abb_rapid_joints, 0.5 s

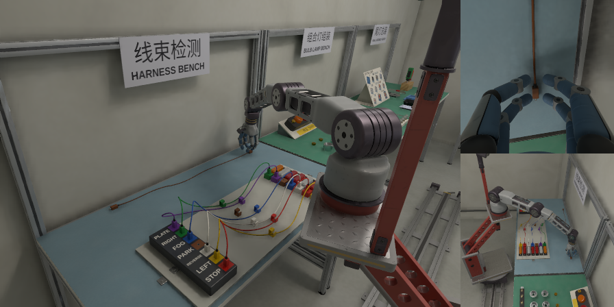R joints 51 88 29 2 57 -28, 687 -622 840, 8 -7 -99, 91 -40 10, 18, tips 19 -17 146, 18 17 147, -18 17 147, -18 -17 147. Torso joints 566. Base. Camera 236 792 1527, 33 -84 -44, -93 -38 3
MoveAbsJ [51.1,87.6,29.5,1.5,57.0,-27.9], vmax, fine, tool0;
g_MoveTo 17.9;
Set_thumb [18.7,-17.2,146.4];
Set_index [18.4,16.8,146.7];
Set_middle [-18.4,16.9,146.5];
Set_ring [-18.4,-16.7,146.7];
Set_torso [566.2];
Set_base [0.0,0.0,0.0];

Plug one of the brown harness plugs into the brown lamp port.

MoveAbsJ [51.1,91.3,25.3,1.5,57.5,-27.9], vmax, fine, tool0;
g_MoveTo 13.9;
Set_thumb [18.7,-14.2,146.4];
Set_index [18.4,13.3,146.7];
Set_middle [-18.4,13.4,146.5];
Set_ring [-18.4,-13.2,146.7];
